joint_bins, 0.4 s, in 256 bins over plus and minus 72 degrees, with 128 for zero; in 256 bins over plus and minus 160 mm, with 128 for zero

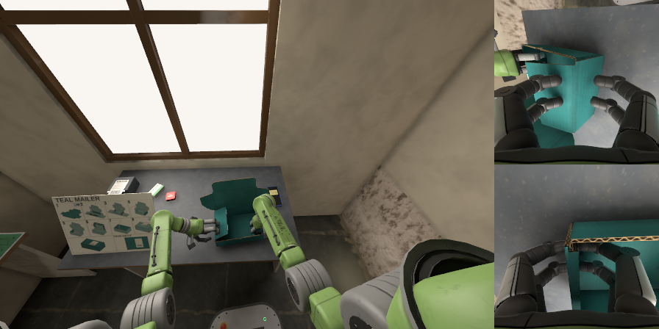R joints -9 -16 58 40 30 -99 -51, 467 -134 13, 0 0 -100, 0 100 0, 4, tips 18 -12 129, 18 8 129, -18 9 130, -18 -12 129. L joints 11 -15 52 45 80 -111 -66, 462 95 71, 2 -71 -71, -2 71 -71, 42, tips 18 30 130, 18 -27 129, -18 -28 129, -18 30 130. Torso joints 795. Base. Camera 110 -10 865, 70 -10 -70, -14 -99 0

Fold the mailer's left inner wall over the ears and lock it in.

128 128 128 128 128 128 128 0 128 128 128 128 128 128 128 128 128 128 128 128 101 121 137 139 84 135 155 91 128 128 128 128 127 128 128 127 128 128 128 128 128 128 128 128
